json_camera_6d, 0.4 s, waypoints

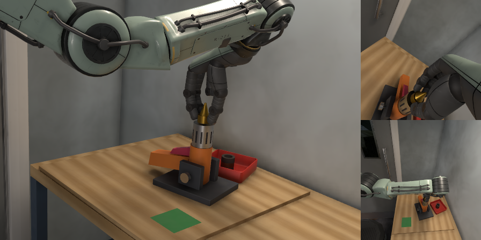R 52 -14 1003, -8 96 28, -62 -27 74, 22, tips 20 34 149, 31 75 150, 8 75 150, -13 49 80. Camera 450, 8 -96 -29
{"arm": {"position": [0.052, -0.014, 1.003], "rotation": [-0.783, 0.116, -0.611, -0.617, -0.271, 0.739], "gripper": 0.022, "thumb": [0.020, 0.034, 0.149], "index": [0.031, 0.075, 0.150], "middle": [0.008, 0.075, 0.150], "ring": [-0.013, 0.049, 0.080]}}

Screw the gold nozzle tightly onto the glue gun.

{"arm": {"position": [0.052, -0.014, 1.002], "rotation": [-0.974, -0.014, -0.226, -0.212, -0.295, 0.932], "gripper": 0.005, "thumb": [0.020, 0.046, 0.146], "index": [0.030, 0.073, 0.149], "middle": [0.008, 0.070, 0.148], "ring": [-0.013, 0.049, 0.074]}}
